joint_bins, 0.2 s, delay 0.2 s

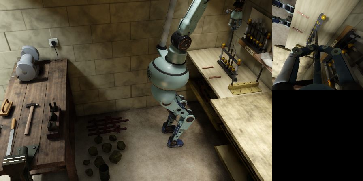R joints -15 10 92 -4 66 17, 462 115 1087, 6 0 -100, 100 -2 6, 4, tips 0 -13 147, 7 5 145, -8 4 144. Torso joints 242. Base. Camera -709 -1613 1963, 16 77 -62, 98 -20 0

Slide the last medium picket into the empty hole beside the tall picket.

128 129 130 128 126 128 4 128 128 128 128 128 128 128 128 128 128 128 128 128
